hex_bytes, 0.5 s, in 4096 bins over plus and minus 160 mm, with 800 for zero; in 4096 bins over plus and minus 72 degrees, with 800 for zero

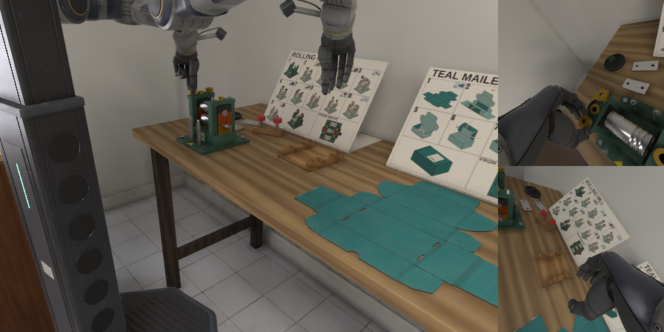R 184 165 832, 0 100 0, 27 0 96, 44, tips 15 17 124, 22 76 126, 4 76 126, -13 76 121, -27 78 109. L -183 233 1141, 0 100 0, 21 0 -98, 19, tips 15 -30 124, 24 -64 125, 6 -64 125, -10 -40 63, -21 -39 57. Base. Camera 411, 0 41 91, 100 0 0

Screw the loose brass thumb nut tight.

8008008008008008008BD80080080080080080080080080080080080080080080080C7FC8107F980BB88F7C8007F47FD7FF80F7FA80380C7F48018017DB7F77F17CF800800800
